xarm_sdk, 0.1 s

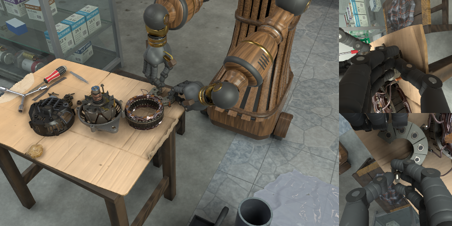R 491 -196 553, 0 0 -100, 92 -39 0, 8, tips 0 -11 144, 23 2 145, 0 15 146, -23 4 145. L 513 -111 526, -29 -79 -54, 20 50 -84, 0, tips 0 7 144, 23 -4 146, 0 -7 147, -23 -7 147. Camera 1271 288 1242, -64 -37 -68, -48 88 -2
right.set_servo_cartesian([490.6, -195.7, 552.5, -179.9, 0.1, 66.8])
right.set_gripper_position(55)
right.move_thumb(0.0, -10.6, 144.0)
right.move_index(23.0, 2.2, 144.7)
right.move_middle(0.0, 15.2, 146.4)
right.move_ring(-23.0, 3.8, 144.8)
left.set_servo_cartesian([513.4, -111.2, 525.9, -122.9, 0.7, 159.0])
left.set_gripper_position(0)
left.move_thumb(0.0, 7.4, 144.1)
left.move_index(23.0, -3.9, 146.2)
left.move_middle(0.0, -7.2, 147.0)
left.move_ring(-23.0, -7.4, 147.2)

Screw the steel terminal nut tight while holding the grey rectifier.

right.set_servo_cartesian([492.1, -195.3, 552.1, -179.9, 0.1, 42.3])
right.set_gripper_position(0)
right.move_thumb(0.0, -4.5, 141.4)
right.move_index(23.0, 2.8, 144.6)
right.move_middle(0.0, 9.6, 144.5)
right.move_ring(-23.0, 4.4, 144.3)
left.set_servo_cartesian([512.5, -111.4, 524.4, -123.0, 0.5, 159.0])
left.move_thumb(0.0, 5.4, 144.1)
left.move_index(23.0, -3.7, 146.2)
left.move_middle(0.0, -3.5, 146.3)
left.move_ring(-23.0, -4.1, 145.9)
